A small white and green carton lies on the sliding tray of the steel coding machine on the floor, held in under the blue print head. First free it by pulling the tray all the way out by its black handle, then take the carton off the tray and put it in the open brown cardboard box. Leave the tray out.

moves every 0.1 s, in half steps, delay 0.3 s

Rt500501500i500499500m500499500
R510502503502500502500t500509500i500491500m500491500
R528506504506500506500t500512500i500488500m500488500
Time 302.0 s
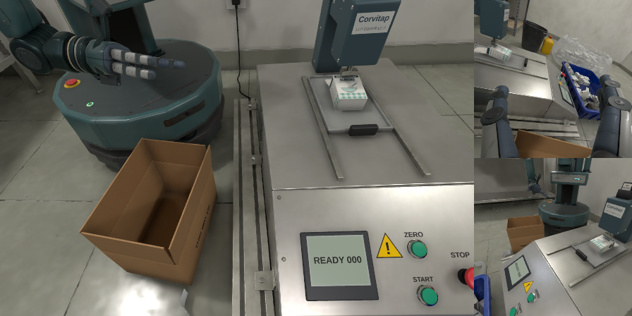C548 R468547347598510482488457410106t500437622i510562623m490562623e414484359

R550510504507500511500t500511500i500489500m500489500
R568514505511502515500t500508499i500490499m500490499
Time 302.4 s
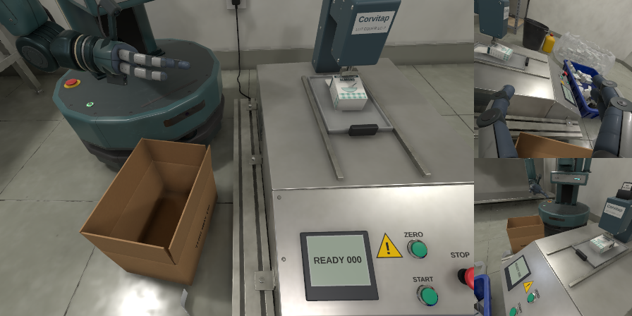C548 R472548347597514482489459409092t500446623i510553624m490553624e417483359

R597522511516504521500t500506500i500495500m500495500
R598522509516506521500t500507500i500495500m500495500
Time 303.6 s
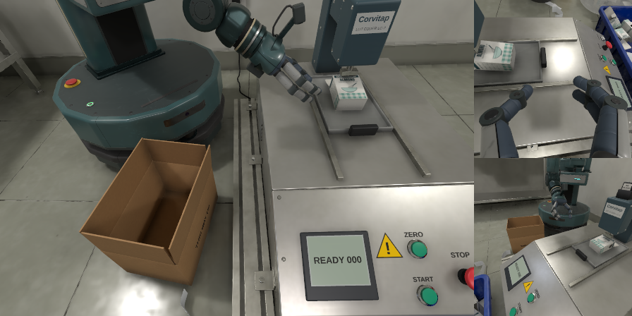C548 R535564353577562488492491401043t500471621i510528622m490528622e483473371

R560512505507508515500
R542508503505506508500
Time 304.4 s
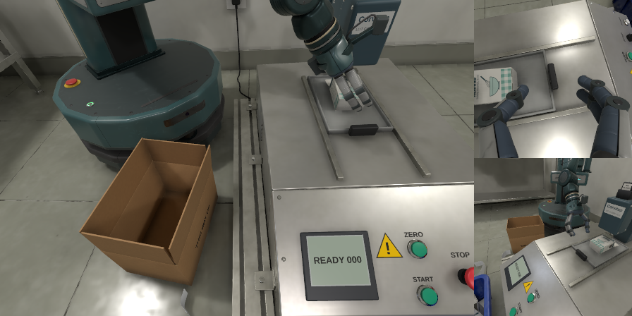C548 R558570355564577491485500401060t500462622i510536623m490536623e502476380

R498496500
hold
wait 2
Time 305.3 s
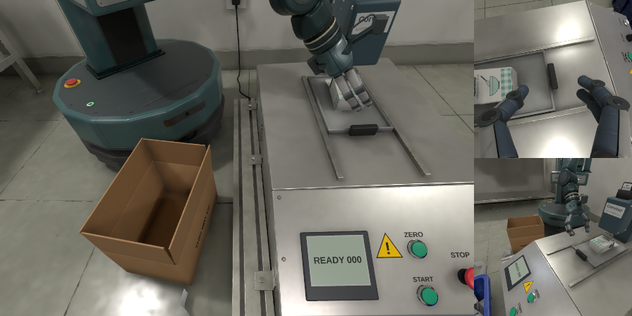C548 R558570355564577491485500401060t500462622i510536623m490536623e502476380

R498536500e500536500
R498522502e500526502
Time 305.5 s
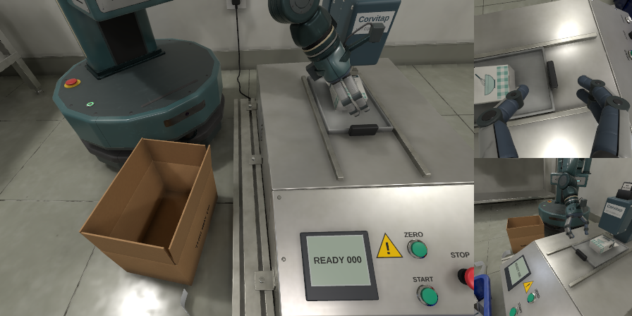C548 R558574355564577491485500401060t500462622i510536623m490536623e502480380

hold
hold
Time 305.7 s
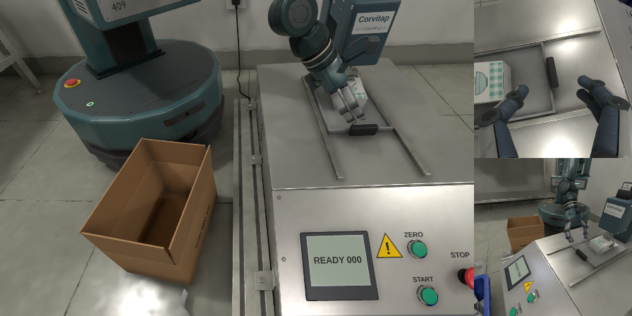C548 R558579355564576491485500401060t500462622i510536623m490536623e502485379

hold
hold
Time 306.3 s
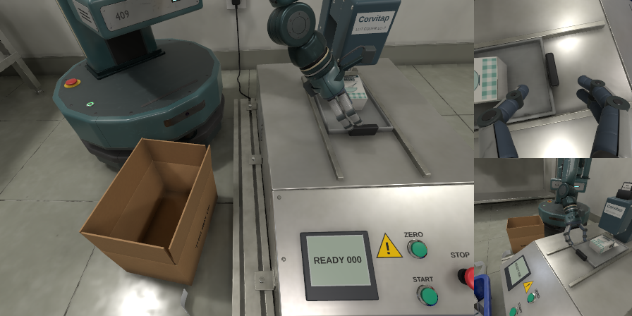C548 R558582355564576491485500401060t500462622i510536623m490536623e502488380

R520526498t500514497i500489498m500489498
R514516497t500504499i500497499m500497499
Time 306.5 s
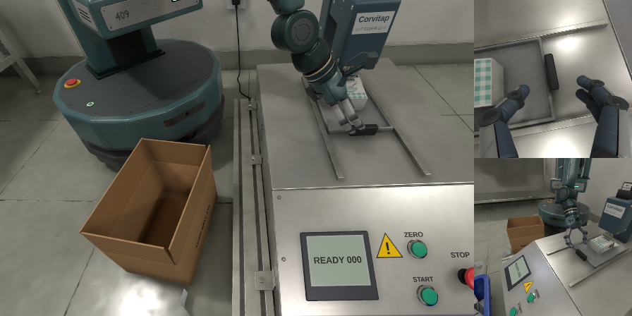C548 R561586355564577491486500401054t500466622i510533623m490533623e503492379

R506508498t500514496i500488497m500488497
Rt500497501i500501500m500501500
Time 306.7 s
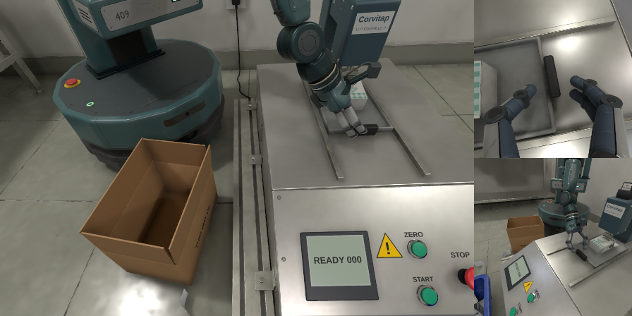C548 R563590354564577491485500401041t500472622i510527624m490527624e505497379

Ri500502501m500502501
R500498500
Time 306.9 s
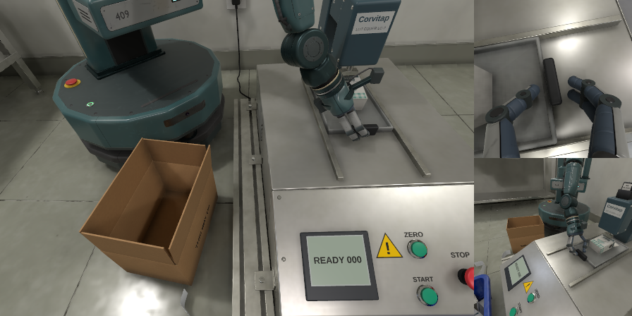C548 R565592354564577491486500401031t500478621i510523623m490523623e506500379

Rt500502501i500497501m500497501
hold
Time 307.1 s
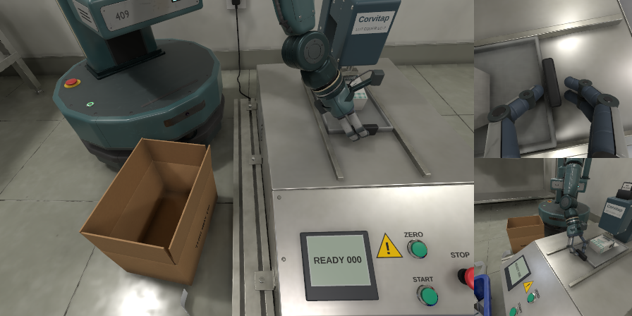C548 R565593354564577491485500401024t500482620i510520622m490520622e506500379

Rt500505500i500495500m500495500
Rt500505500i500495500m500495500
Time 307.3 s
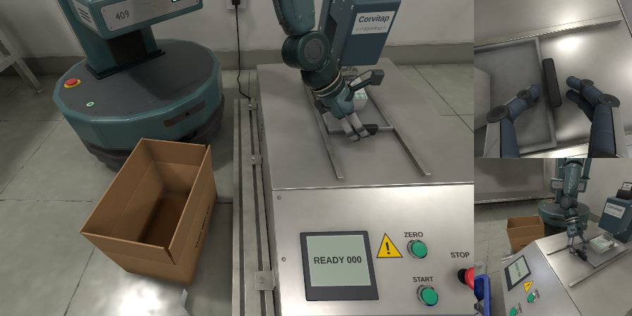C548 R565593354564577491485500401032t500476622i510523623m490523623e506500379

Rt500505500i500495500m500495500
Rt500505500i500495500m500495500
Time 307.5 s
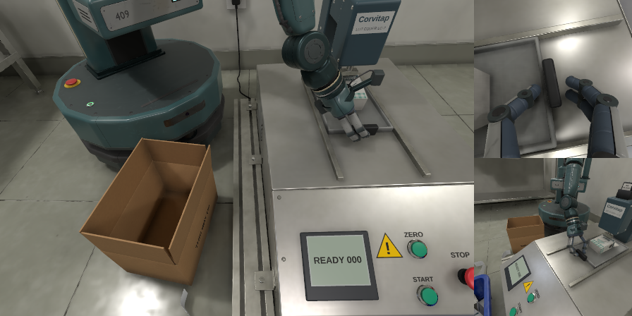C548 R565593354564577491485500401028t500479622i510521623m490521623e506500379

Rt500503500i500495500m500495500
Rt500499500i500495500m500495500
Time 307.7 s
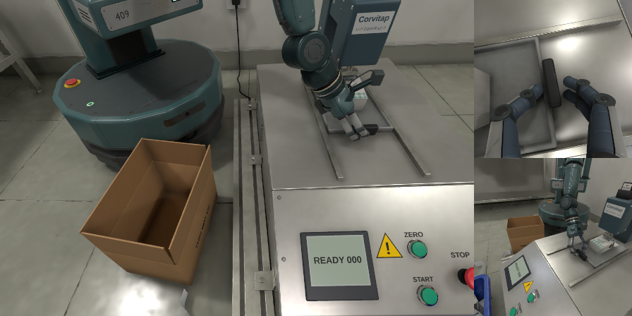C548 R565593354564577491485500401023t500481622i510518623m490518623e506500379

Ri500495500m500499500
Ri500495500
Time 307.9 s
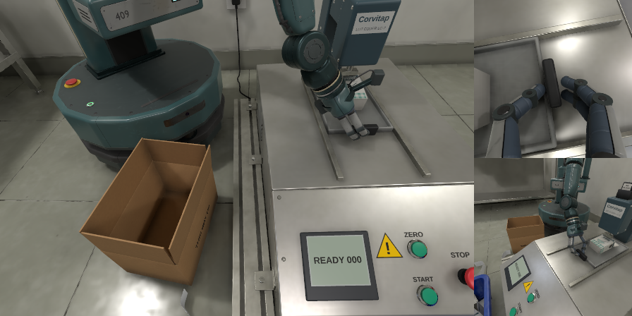C548 R565593354564576491485500401018t500484622i510515623m490515623e506500379

Rt500501500i500499500m500498500
Rt500510497i500493497m500491497
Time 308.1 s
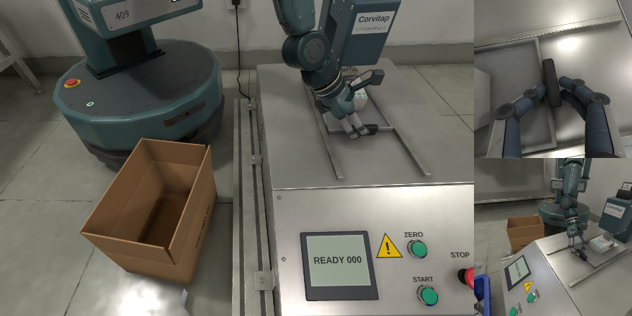C548 R565593354564576491485500401015t500484622i510512623m490514624e506500379

Rt500518493i500487494m500485494
Rt500523488i500482491m500480491
R498498500t500524486i500480489m500478489
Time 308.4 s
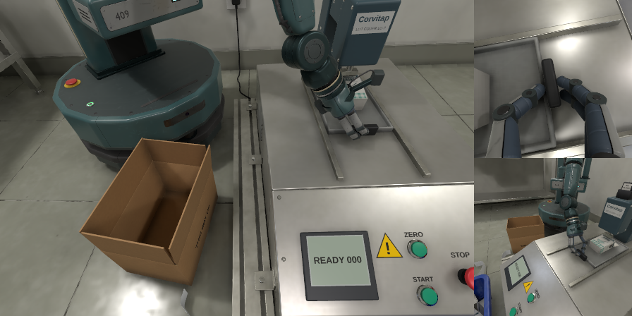C548 R565593354564576491485500401015t500483622i510511624m490514624e506500379

R499498490t500519490i500484492m500482492
R500498478t500521489i500482491m500480491
R499498460498500500500t500520489i500484492m500482491
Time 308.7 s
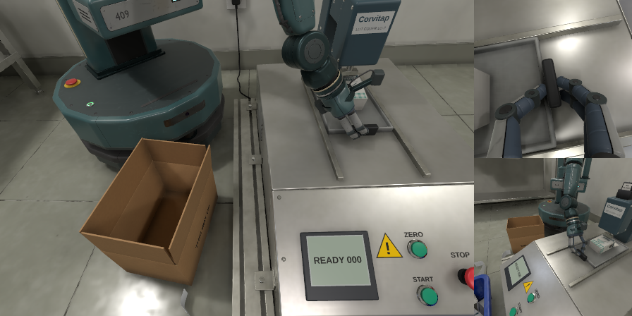C548 R565593354564576491485500401010t500487622i510510623m490512623e506500379

R500498446t500524487i500482491m500481490
R499498434t500526485i500480490m500479489
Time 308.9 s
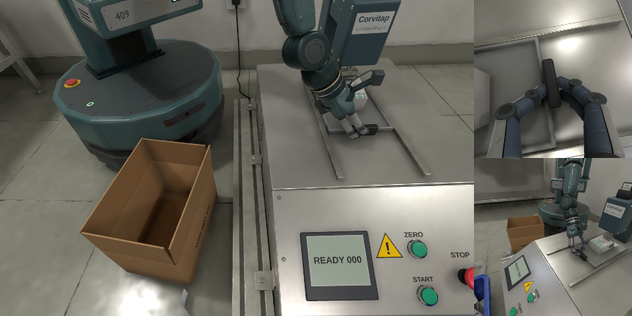C548 R565593354564577491486500401010t500486621i510510623m490512623e506501378

R500498424t500521489i500484492m500483492
R500498424t500522488i500483492m500482491
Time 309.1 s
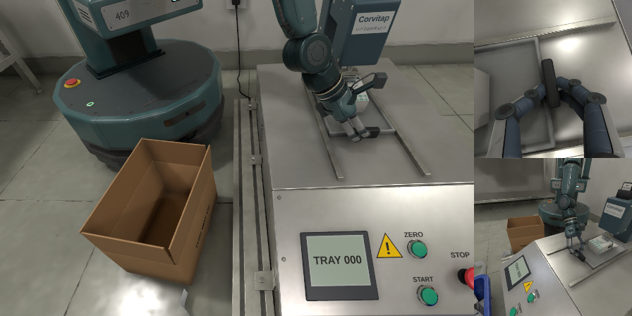C548 R565593350564577491486500401010t500486621i510509623m490511623e505501376

R499498432t500525486i500481490m500480490
R501498440t500527484i500479489m500478488
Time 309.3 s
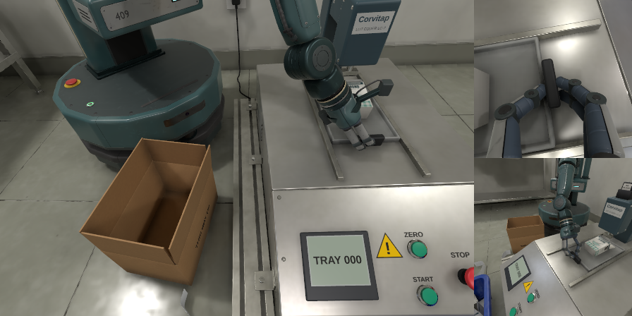C548 R566593343564577491486500401010t500486621i510509623m490511623e503503371

R500498448
R499498456
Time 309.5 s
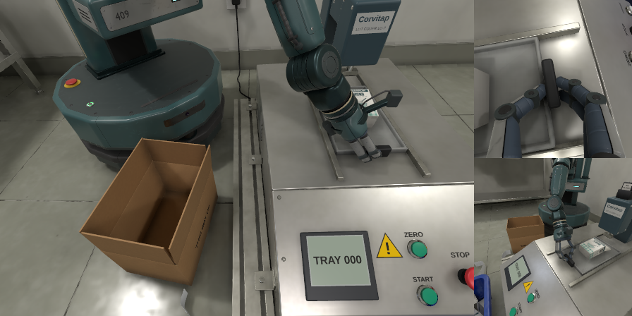C548 R566593335564577491486500401010t500486621i510509623m490511623e500507366

R499498466t500522488i500483492m500482491
R500498474t500519490i500486493m500484492
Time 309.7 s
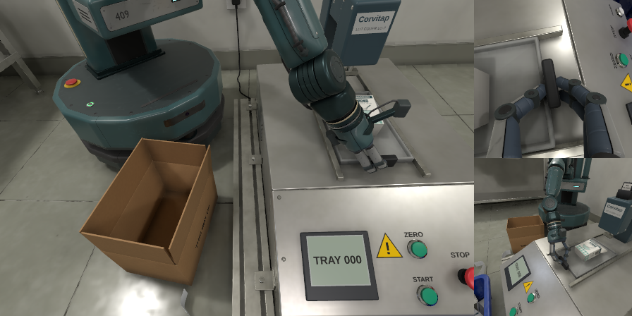C548 R566593328564577491486500401010t500486621i510509623m490511623e497511362

R499498482t500522488i500483492m500482491
R499498492t500521489i500484492e498518502
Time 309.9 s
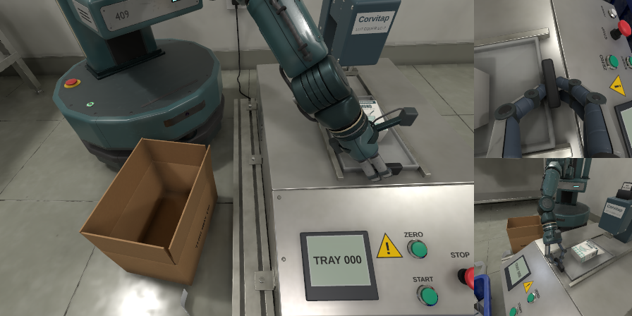C548 R566593324564577491487500401010t500486621i510509623m490511623e495516361

Rt500523488e502500500
R498498498t500525486i500482491m500480490
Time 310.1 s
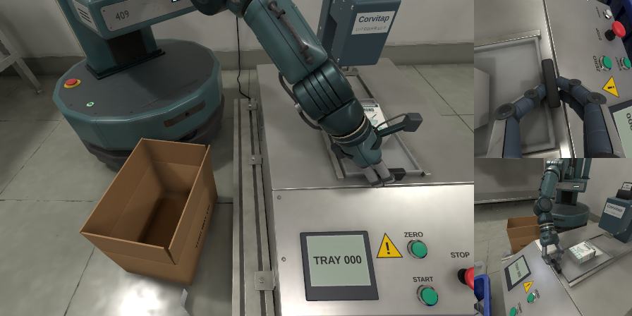C548 R566593321564577491486500401010t500486621i510509623m490511623e493521361

Rt500528483i500480489m500478488
Rt500522489i500484492m500483492
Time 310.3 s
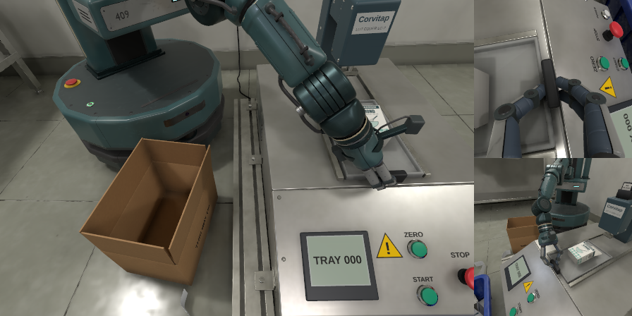C548 R566593320564577491486500401010t500486621i510509623m490511623e493523361

R494492498t500508497i500495498m500494498
R490482499t500499500i500501500m500501500
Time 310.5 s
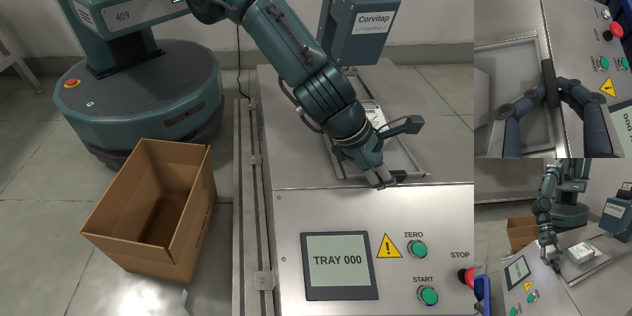C548 R566593320564577491487500401010t500486621i510509623m490511623e493523361

R484466501t500498500i500502500m500502500
R478454504500500500500t500497500i500503500m500503500
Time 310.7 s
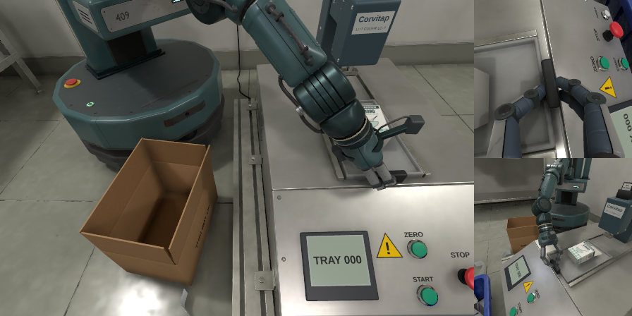C548 R566593320564577491487500401010t500486621i510509623m490511623e493523361

R472450520502498500500t500496500i500505500m500505500
R471452538506498500500t500488500i500515500m500514500e496410502
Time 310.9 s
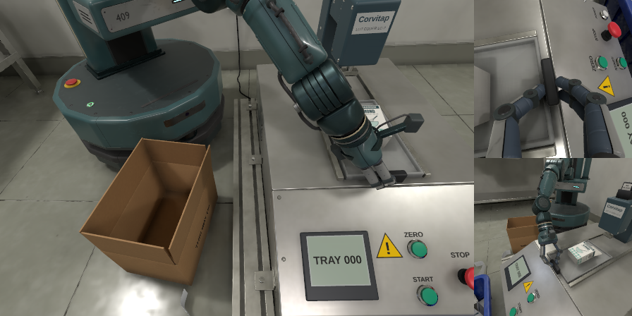C548 R565591320564577491486500401013t500484622i510510623m490512623e494518360

R473466560508496501500t500480500i500523500m500521500
R474482574510494501500t500474500i500528500m500526500
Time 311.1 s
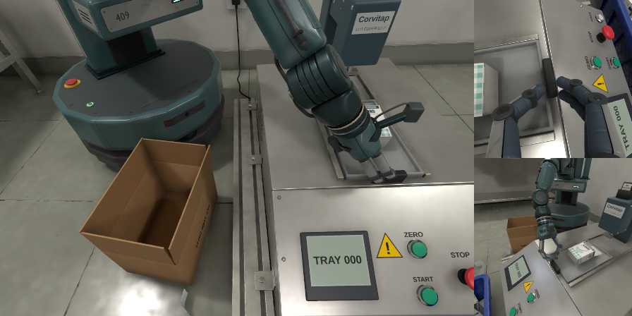C548 R562586320564576491486500401015t500483622i510511623m490513623e494510359

R480490583512492499500t500472500i500530500m500528500
R480494581512492499500t500471500i500530500m500529500
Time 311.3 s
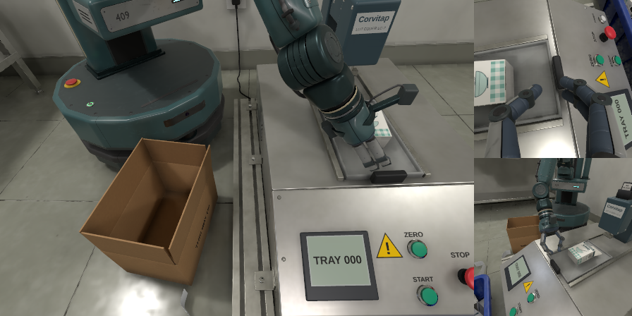C548 R559581325564577493487502401028t500477622i510518623m490520623e494500359

R483498571510494499500i500520500m500520500
R485498559508494499500i500513499m500514498
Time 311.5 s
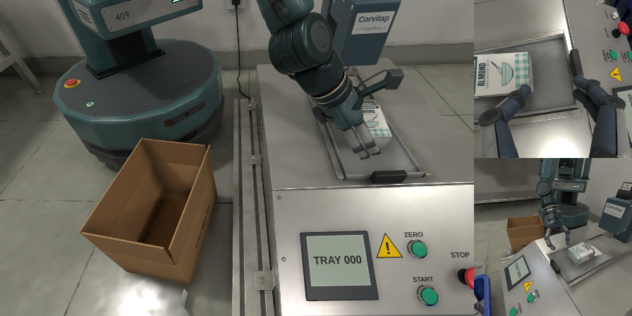C548 R557579334564577498489506401060t500461622i510535623m490536624e494493361

R491498543506496500500i500506499m500506499
R494500530504498500500
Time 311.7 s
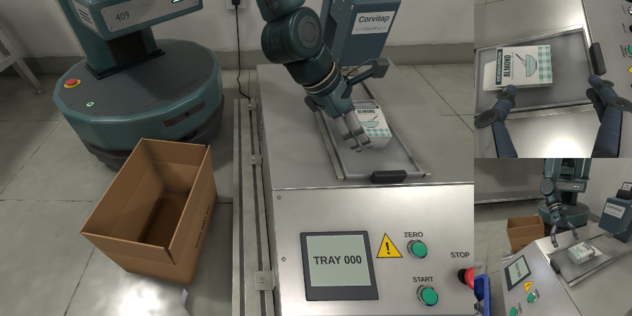C548 R555579343565576502492510401097t500443623i510554624m490554624e495489364

R495500516
hold
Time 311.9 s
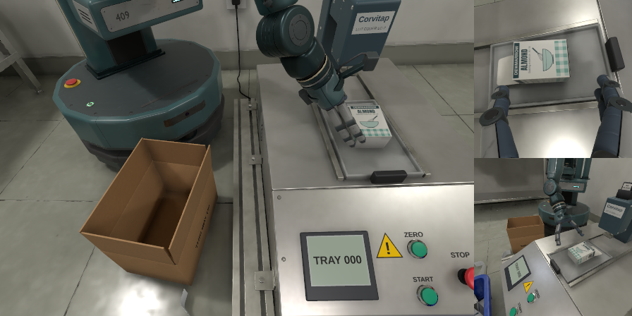C548 R554579349565576506494513401106t500437622i510561623m490561623e496487366

hold
hold
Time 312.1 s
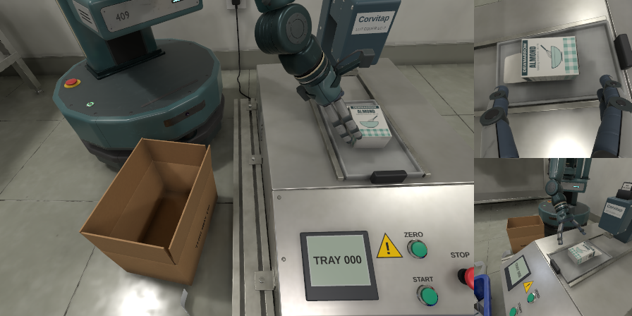C548 R553579351565576507494514401106t500436622i510563623m490563623e496486367

R510510503502498500500
R522522506
R528528506
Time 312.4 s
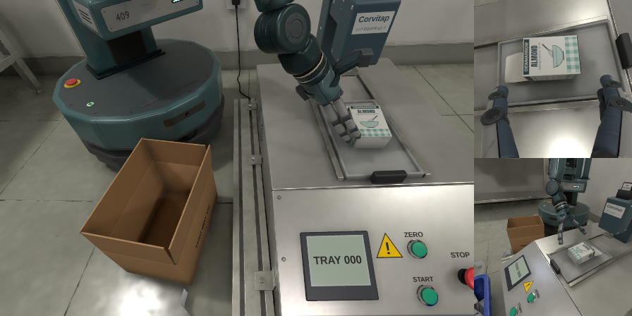C548 R553579351565576507494514401106t500436622i510563623m490563623e496486368

R528530506
R526528504
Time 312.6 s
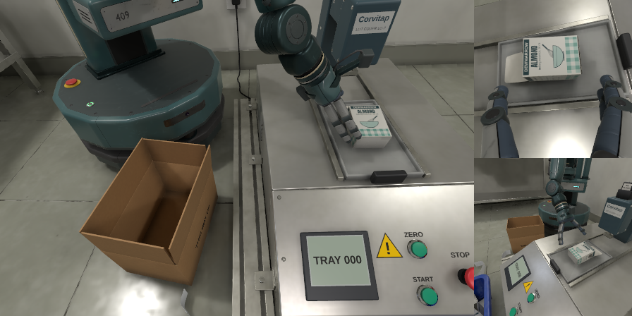C548 R554580352564576508495514401106t500436622i510563623m490563623e497487367

R522524504
R516518503
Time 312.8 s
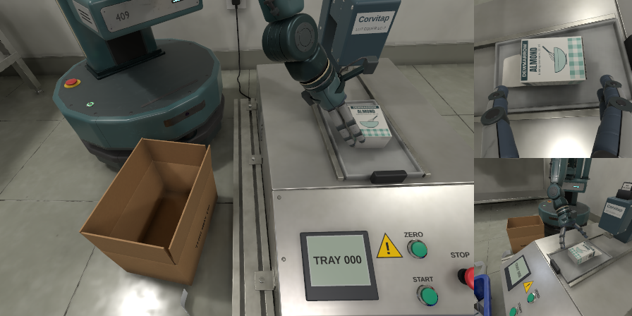C548 R557583352564576508495515401106t500436622i510563623m490563623e499491368

R510510501
R504504500
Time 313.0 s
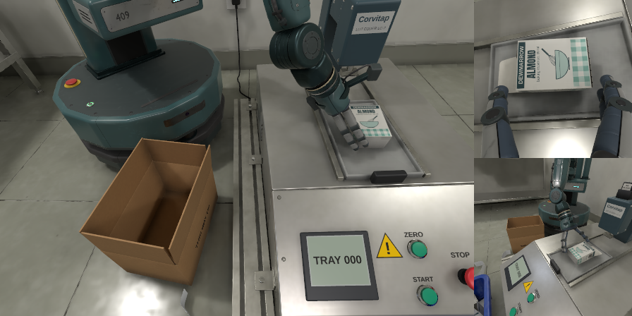C548 R560587353564576508495515401106t500436622i510563623m490563623e500495368

hold
R500498500
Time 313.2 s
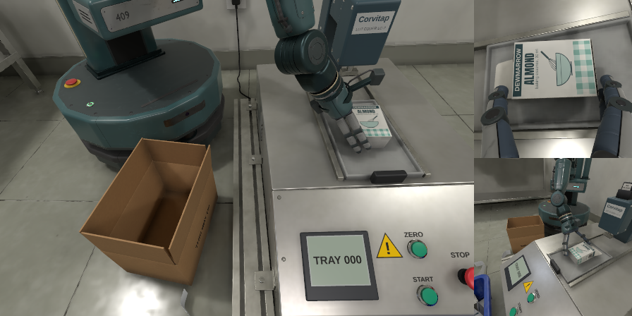C548 R562589353564576508495515401106t500436622i510563623m490563623e502497369

hold
R500498500500498500500t500505500i500495500m500496500
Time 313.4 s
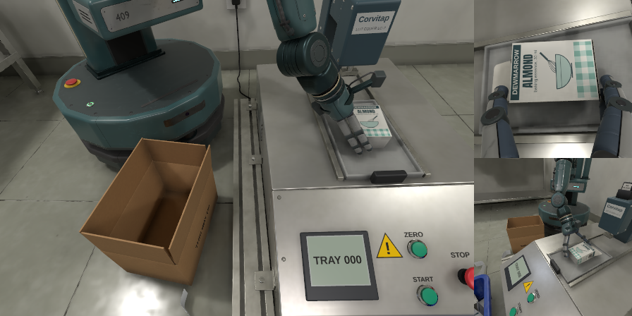C548 R563590353564576508495515401106t500436622i510563623m490563623e502498369

Ri500494500m500495500
Rt500505500i500495500m500495500
